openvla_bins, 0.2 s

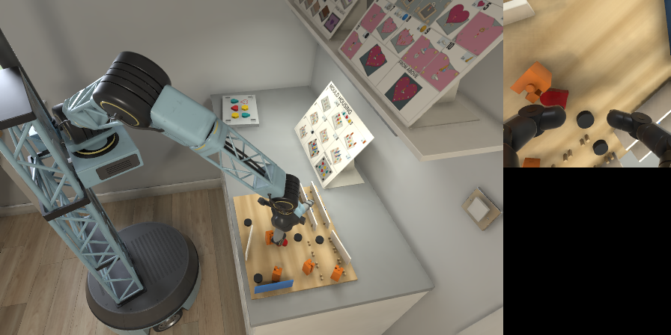R 130 216 1062, 14 53 84, 53 -75 39, 48, tips 0 -37 159, 30 124 157, 0 34 160, -30 124 157. Camera 966, 1 -70 -71

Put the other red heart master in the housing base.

124 124 116 120 125 134 78 128 128 128 128 128 128 128 128 128 128 128 128
